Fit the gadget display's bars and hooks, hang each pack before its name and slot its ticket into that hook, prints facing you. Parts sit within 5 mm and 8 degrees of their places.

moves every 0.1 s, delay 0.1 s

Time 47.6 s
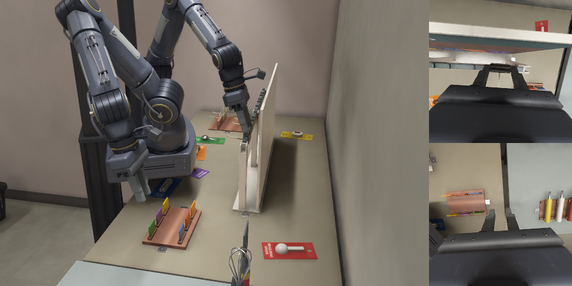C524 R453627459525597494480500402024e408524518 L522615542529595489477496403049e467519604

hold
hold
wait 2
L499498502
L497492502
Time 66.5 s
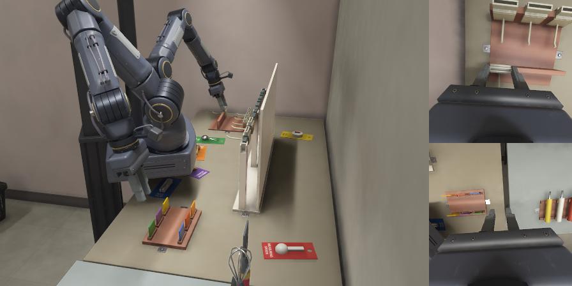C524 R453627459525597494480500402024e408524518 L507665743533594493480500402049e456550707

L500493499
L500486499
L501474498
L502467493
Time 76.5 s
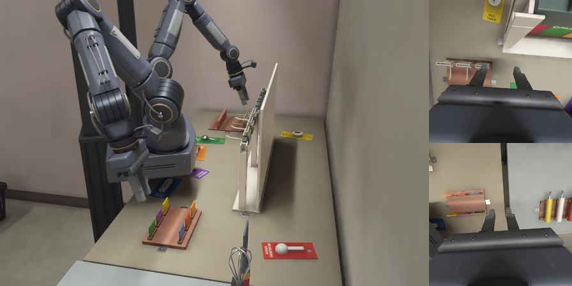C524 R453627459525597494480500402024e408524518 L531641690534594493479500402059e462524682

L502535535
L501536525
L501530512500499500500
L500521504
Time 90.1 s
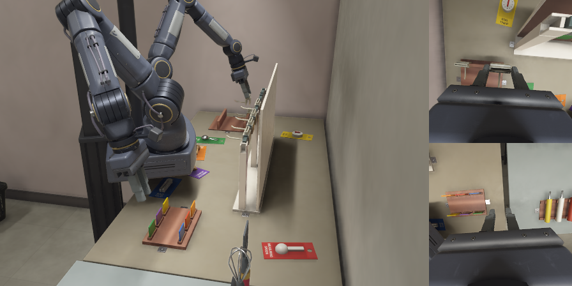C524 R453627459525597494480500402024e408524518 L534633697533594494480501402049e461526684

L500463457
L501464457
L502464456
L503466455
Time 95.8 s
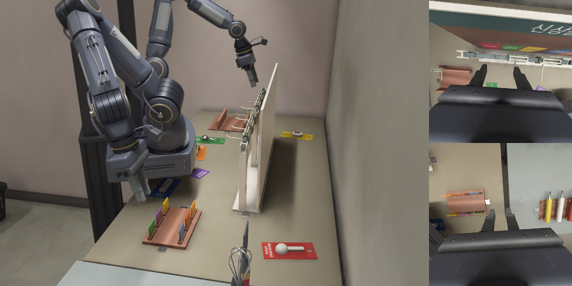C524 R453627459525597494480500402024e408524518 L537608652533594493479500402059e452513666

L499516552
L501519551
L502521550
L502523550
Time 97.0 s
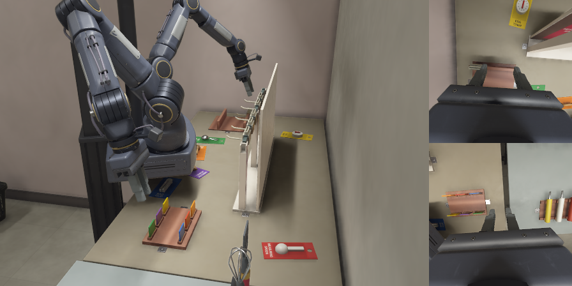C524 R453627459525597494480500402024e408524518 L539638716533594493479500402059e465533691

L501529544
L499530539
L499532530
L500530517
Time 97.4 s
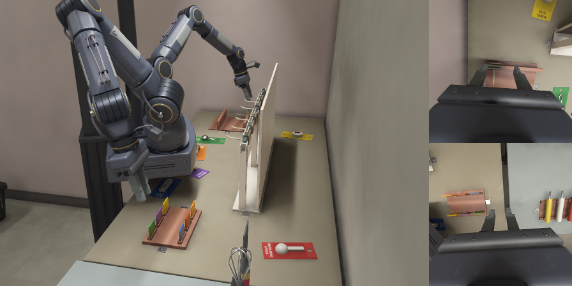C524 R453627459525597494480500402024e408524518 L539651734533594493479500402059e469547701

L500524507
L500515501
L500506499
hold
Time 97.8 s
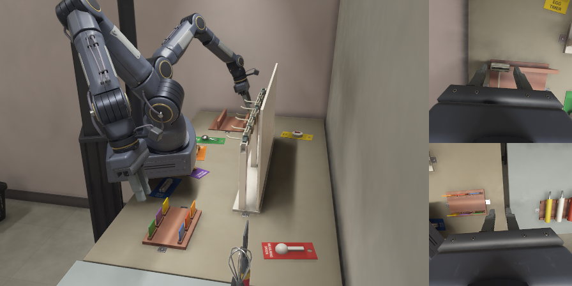C524 R453627459525597494480500402024e408524518 L539660737533594493479500402059e471555705

hold
hold
L499503499500500499500
L499508499
L499511499
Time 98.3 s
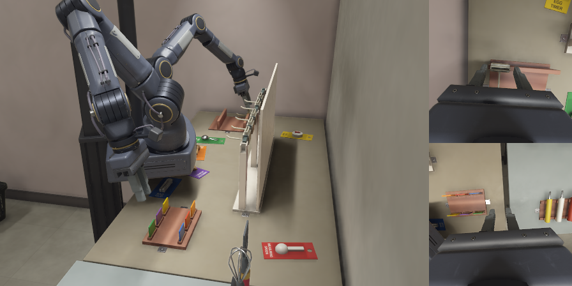C524 R453627459525597494480500402024e408524518 L539661737534594493479500402059e471556705

L499509500
L499505500
L499502500500500500471
hold
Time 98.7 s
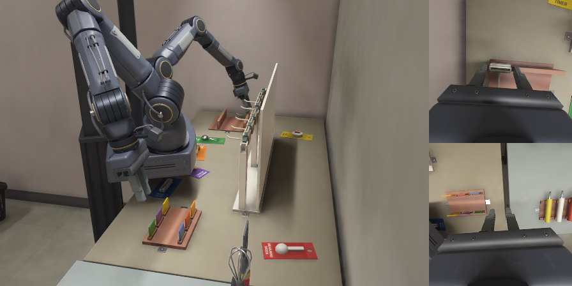C524 R453627459525597494480500402024e408524518 L539664737534594493480500402059e471558706

L500500500
hold
hold
hold
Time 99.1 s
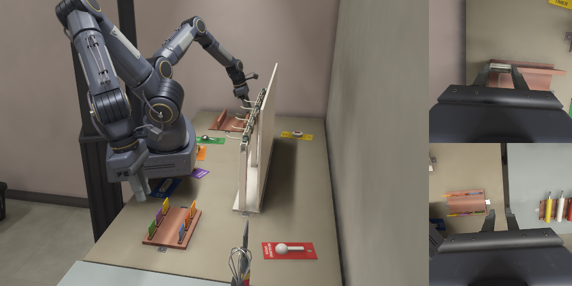C524 R453627459525597494480500402024e408524518 L539665737534594493479500402049e471559706

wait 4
L500499498
hold
hold
hold
L500493500
L500486499
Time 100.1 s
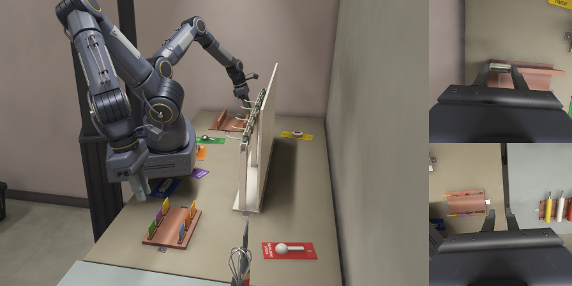C524 R453627459525597494480500402024e408524518 L539665737534594493479500402049e471559706

L500473498
L500464494
L500459483
L501459472
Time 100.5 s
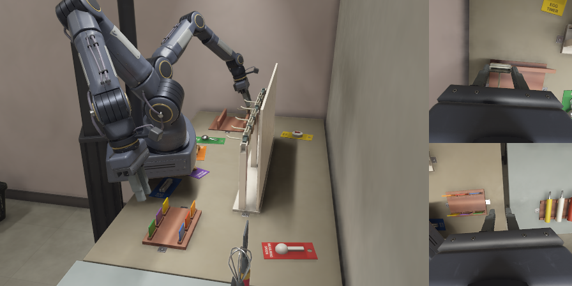C524 R453627459525597494480500402024e408524518 L539655736534594493480500402049e469552703

L501459465
L501460462
L501461461
L501461461
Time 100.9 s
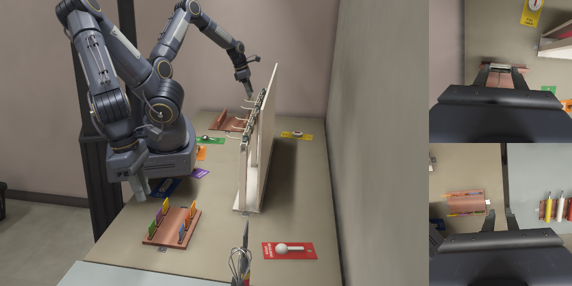C524 R453627459525597494480500402024e408524518 L540638722534594493480501402049e465537694

L501461460
L502462459
L502464458
L502465457
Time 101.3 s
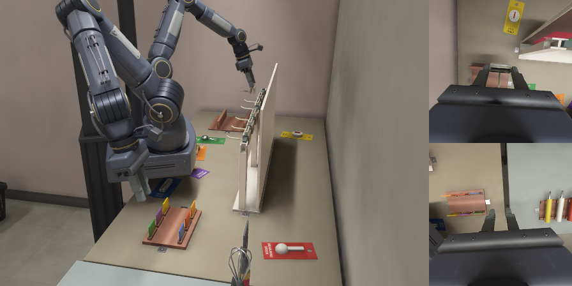C524 R453627459525597494480500402024e408524518 L540622706534594494480501402049e460525684

L503465456
L503467455
L504470454
L505474453
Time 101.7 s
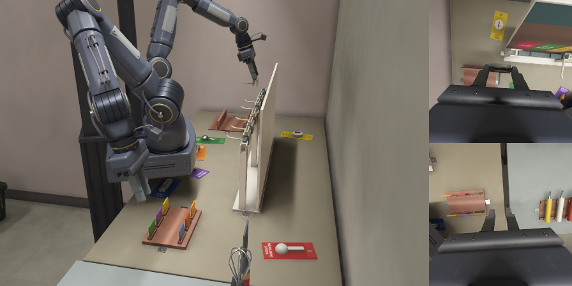C524 R453627459525597494480500402024e408524518 L541608687534594493480501402049e454517674

L508481451
L509491453
L509505464
L507515476
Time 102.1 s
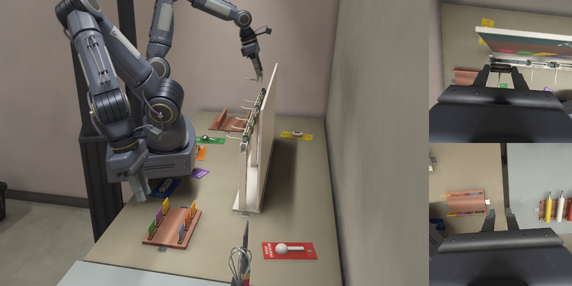C524 R453627459525597494480500402024e408524518 L544600667534594493480500402049e453515669

L503518489
L501514497
L500508500
hold
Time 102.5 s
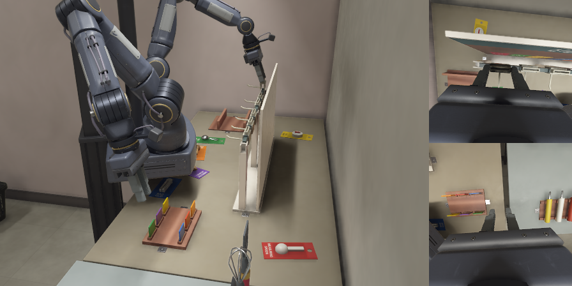C524 R453627459525597494480500402024e408524518 L546606661534594493480500402049e457515669

hold
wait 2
L499499501
L500499502
hold
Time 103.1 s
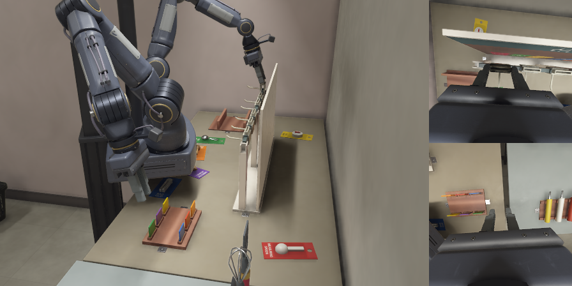C524 R453627459525597494480500402024e408524518 L546607661534594493479500402049e457516669

hold
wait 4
L499501500
L499503500
L499505500
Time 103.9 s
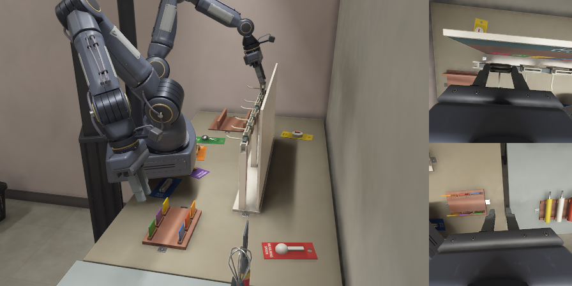C524 R453627459525597494480500402024e408524518 L546607661534594493479500402049e457516669

L499506500
L499506501
L499505501
L499505500
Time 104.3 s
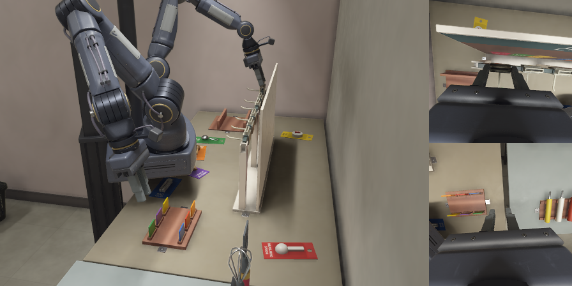C524 R453627459525597494480500402024e408524518 L546610661534594493479500402049e458516669

L499505500
L499506500
L500506501
L500506501
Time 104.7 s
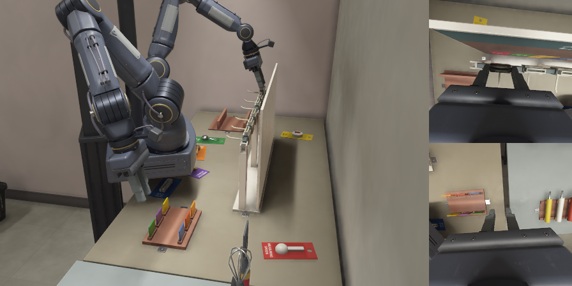C524 R453627459525597494480500402024e408524518 L546612661534594493479500402049e459516669

L500505500
L499505500
L499505500
L499505500
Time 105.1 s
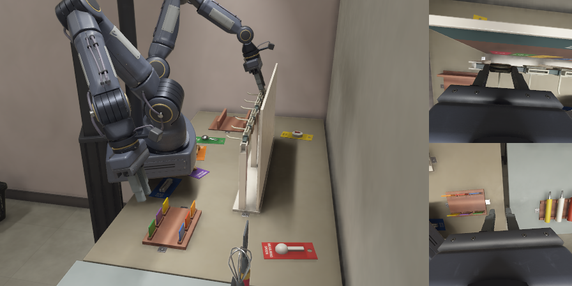C524 R453627459525597494480500402024e408524518 L546615662534594493479500402049e461517670

hold
hold
L500500500500500500510
hold
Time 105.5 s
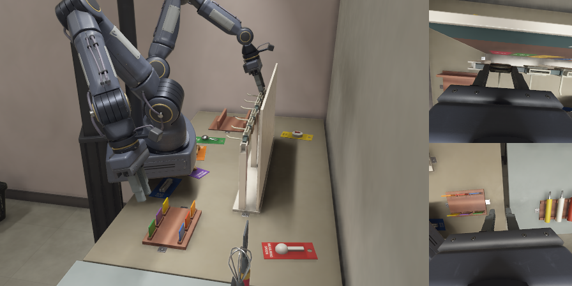C524 R453627459525597494480500402024e408524518 L546616661534594493480500402049e461517670

hold
hold
hold
hold
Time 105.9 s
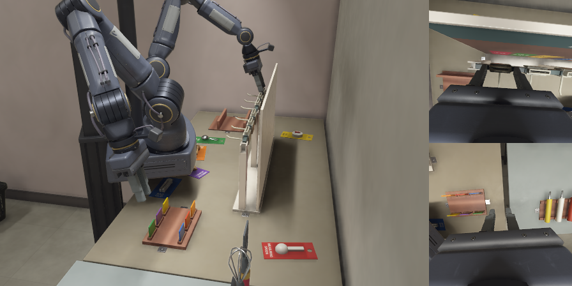C524 R453627459525597494480500402024e408524518 L546616661534594493479500402059e461517670

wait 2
R501500501500500500511 L499498500
R506500503499500502500 L497493501
R514500506497499504500 L493488502
R526501512495499506500 L486486506500500501500
R538502516494498508500 L478490510
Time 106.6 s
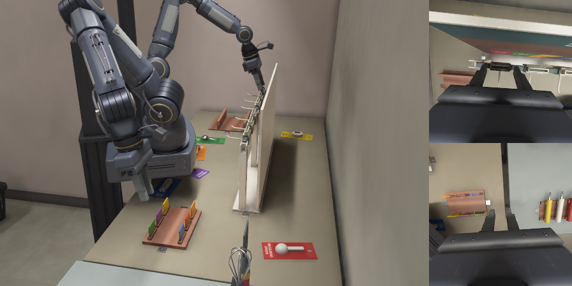C524 R456627460523597493480497402026e412522518 L545613662534594493480500402059e459516670

R545503518495498510500 L468501517500500501500
R549505517496498511500 L460512522500500501500
R551508516497499511500 L454517525501500502500
R551510513498499510500 L453517525
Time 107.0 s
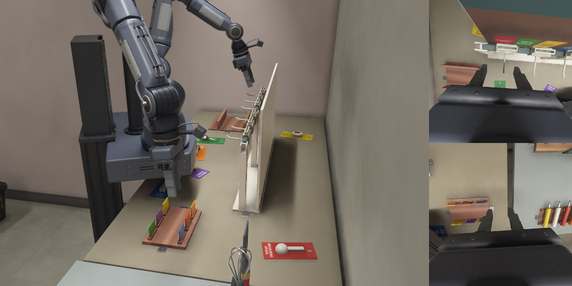C524 R474628467509599486484488402035e436512515 L533613668533594493479500402059e449514670

R552511510500499509500 L452516526500500502500
R553512509501498509500 L451516527500500502500
R552513508502498509500 L452515526501500503500
R552516507503499509500 L451514526501500503500
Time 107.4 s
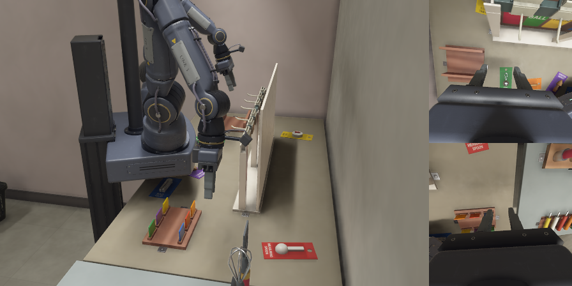C524 R495633471495599485487485402035e464511509 L513620679530595494479500402059e439513669

R551518505504499508500 L455512524500500503500
R549520504505498508500 L462510521500500503500
R549522503505498508500 L472507515
R549524502505498507500 L483504509
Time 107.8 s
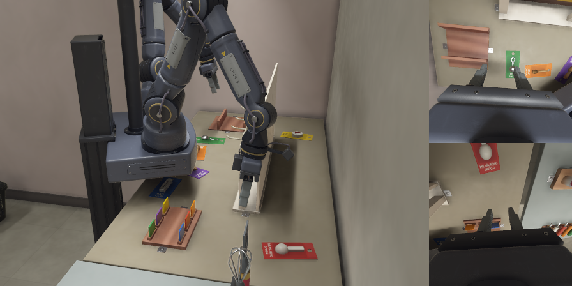C524 R517641474482598490491489401035e493519508 L495626689527596494480500402059e433512667

R547526501505497506500 L493502504500500501500
R546529500505497506500
R543531499505497506500
R539533499504497505500
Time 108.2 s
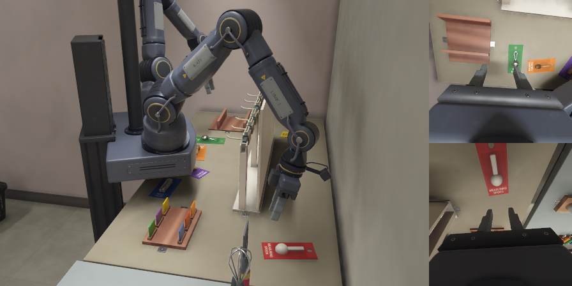C524 R538652475472596497496495400035e513536506 L491627691525597494480500402059e433512666

R528535499503497503500 L498499500
R517533500501498502500 L498499500
R507526500
R502517500
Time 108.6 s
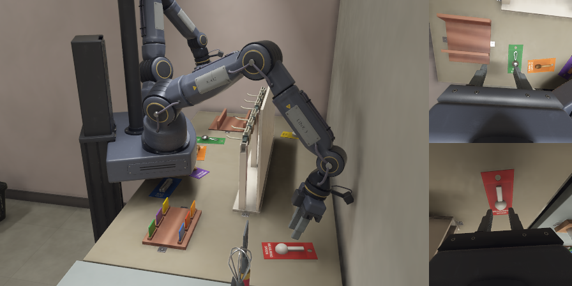C524 R550666474466594500500500400035e526554503 L491627691525597494480500402059e432512666

R500507499500500499500
hold
R499499500
hold
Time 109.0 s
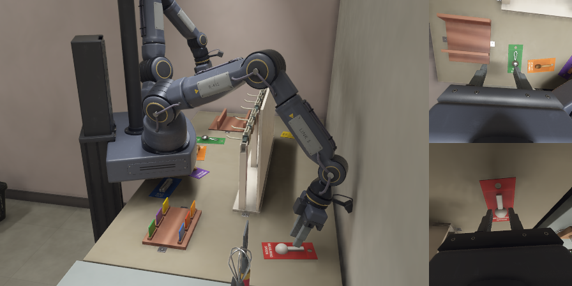C524 R551671474466594500500500400035e527558503 L491627691525597494480500402059e432512666

hold
hold
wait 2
R499505500
R499512500
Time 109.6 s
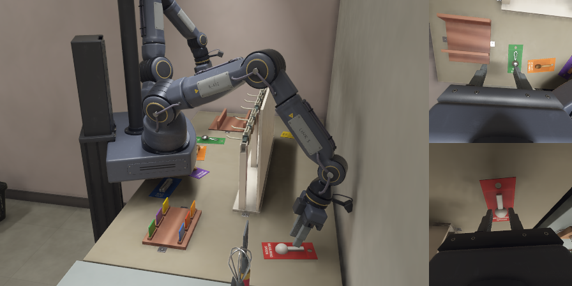C524 R551671474466594500500500400035e527558503 L491627691525597494480500402059e432512666

R499516500
R499515500500500500496
R499510500
hold
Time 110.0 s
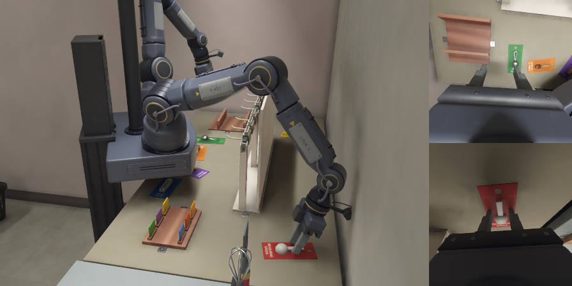C524 R551677474465594500500500400035e529562502 L491627691525597494480500402059e432512666

hold
R499499501500500500496
R500499501500500500496
R500499500500500500496
